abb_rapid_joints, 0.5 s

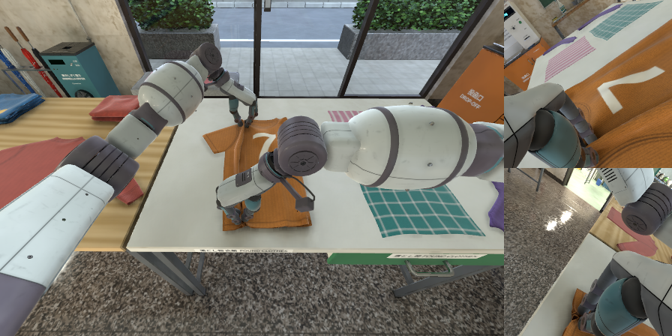R joints 112 45 -91 132 80 -52 -4, 486 31 822, 1 0 -100, 0 100 0, 0, tips 21 46 154, 30 65 156, 6 68 155. L joints 99 17 -48 59 84 -85 -60, 897 33 822, 0 -2 -100, 1 100 -2, 4, tips 21 -43 154, 29 -68 155, 6 -66 155. Torso joints 328. Base. Head 0 48. Camera 243 0 1276, 67 0 -74, 0 -100 0
T_ROB_R: MoveAbsJ [112.4,44.9,-90.6,131.6,80.3,-51.7,-4.0], vmax, fine, tool0;
T_ROB_R: g_MoveTo 0.0;
T_ROB_R: Set_thumb [21.1,46.0,154.1];
T_ROB_R: Set_index [30.0,64.7,155.5];
T_ROB_R: Set_middle [6.0,67.8,155.0];
T_ROB_L: MoveAbsJ [99.0,17.5,-47.9,59.2,84.4,-84.8,-60.1], vmax, fine, tool0;
T_ROB_L: g_MoveTo 3.7;
T_ROB_L: Set_thumb [21.2,-43.1,153.9];
T_ROB_L: Set_index [29.4,-68.2,155.2];
T_ROB_L: Set_middle [5.7,-66.2,155.1];
Set_torso [327.7];
Set_base [0.0,0.0,0.0];
Set_head [0.1,48.0];

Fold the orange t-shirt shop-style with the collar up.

T_ROB_R: MoveAbsJ [112.2,45.3,-90.7,131.6,80.2,-51.5,-4.5], vmax, fine, tool0;
T_ROB_R: Set_thumb [23.8,70.2,146.3];
T_ROB_R: Set_index [29.1,48.1,149.4];
T_ROB_R: Set_middle [5.8,59.4,151.8];
T_ROB_L: MoveAbsJ [98.9,17.2,-48.0,58.8,84.3,-84.6,-60.3], vmax, fine, tool0;
T_ROB_L: g_MoveTo 0.0;
T_ROB_L: Set_thumb [25.1,-77.9,141.6];
T_ROB_L: Set_index [28.6,-44.1,146.4];
T_ROB_L: Set_middle [6.4,-51.7,149.5];
